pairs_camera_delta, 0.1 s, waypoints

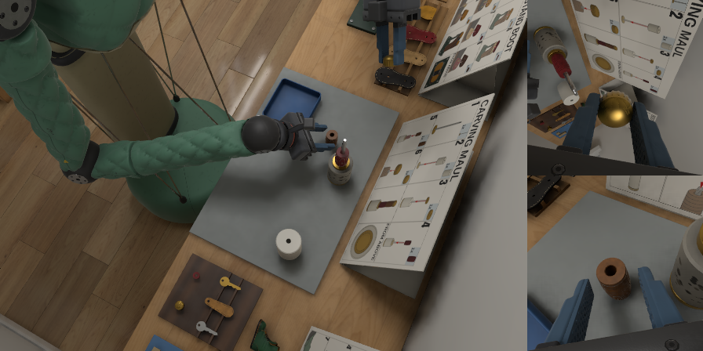R 157 -97 1260, 79 -1 62, 30 88 -36, 46. L 258 -238 998, 11 91 40, 51 29 -81, 31. Camera 1213, -8 -36 -93

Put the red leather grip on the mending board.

R: position x=-27 y=+7 z=-38 rotation rx=+0.0 ry=-0.2 rz=-0.7 grip=+6 | L: position x=+0 y=-1 z=+0 rotation rx=+0.9 ry=-0.3 rz=+0.0 grip=-31
